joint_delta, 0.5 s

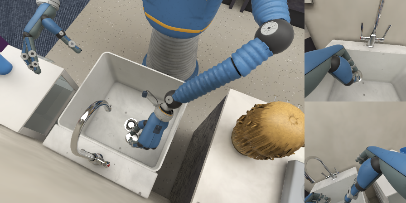R joints 139 56 18 121 -6 26 2, 737 -305 1091, 42 68 -60, 88 -47 8, 154, tips 26 -17 196, 37 167 199, 7 168 200, -22 168 194. L joints 92 24 47 80 23 25 -31, 865 91 802, 18 -54 -83, -95 -31 0, 5, tips 27 -51 198, 30 -92 200, 11 -72 101, -19 -69 90. Torso joints 297. Camera 1000 263 1771, -34 -16 -93, -42 91 0

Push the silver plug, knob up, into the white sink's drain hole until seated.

L355479575429365491517495t502487497i502512496m500500500r500500500
